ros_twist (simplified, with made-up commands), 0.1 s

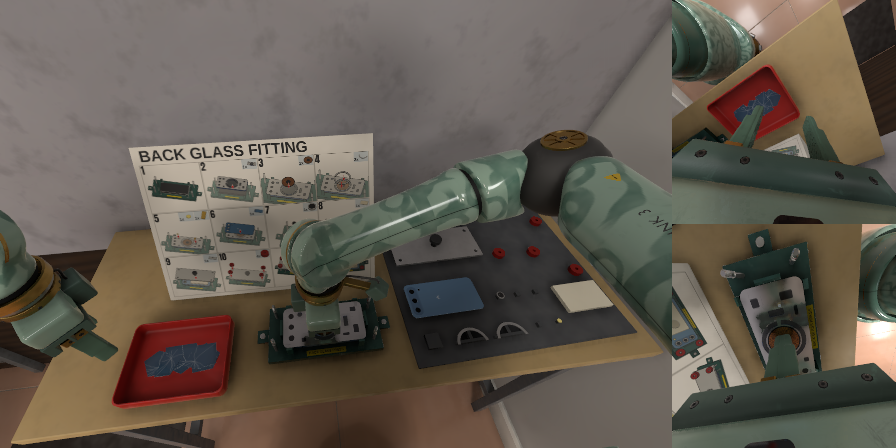R 366 -12 43, 0 0 -100, -100 1 0, 0. L 346 317 128, -1 0 -100, 71 71 -1, 56. Base. Head -7 49. Camera 153 -9 546, 66 -8 -75, -12 -99 0

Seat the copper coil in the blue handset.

right_twist: {linear: {x: -0.005, y: -0.028, z: 0.075}, angular: {x: 0.00, y: 0.00, z: 0.00}}
right_gripper: {position: 0.001}
left_twist: {linear: {x: 0.000, y: 0.000, z: 0.000}, angular: {x: 0.00, y: 0.00, z: 0.00}}
left_gripper: {position: 0.056}
cmd_vel: {linear: {x: 0.000, y: 0.000}, angular: {z: 0.00}}
head: {pan: 0.00, tilt: 0.00}
